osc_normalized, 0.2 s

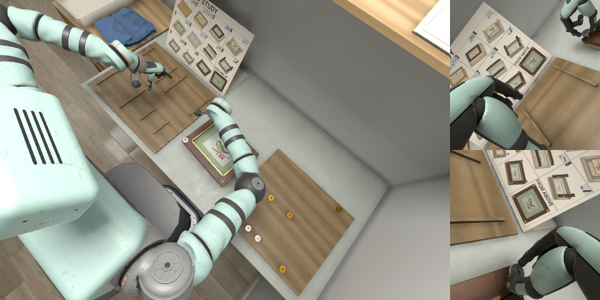R 563 65 60, 0 0 -100, 87 48 0, 10, tips 13 22 105, 13 55 105, 6 36 62. L 449 288 160, 0 0 -100, -98 18 0, 60, tips 13 10 103, 13 -89 104, 5 -36 62. Base. Camera 183 -228 871, 31 18 -93, 68 -73 8

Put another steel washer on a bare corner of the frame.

[-0.010, 0.004, -0.004, 0.000, 0.000, 0.000, 0.81, 0.000, 0.000, 0.000, 0.000, 0.000, 0.000, 0.000, 0.000, 0.000, 0.000, 0.000, 0.000, 0.000, 0.000, 0.000, -0.50, 0.000, 0.000, 0.000, 0.000, 0.000, 0.000, 0.000, 0.000, 0.000, 0.000, 0.000, 0.000]
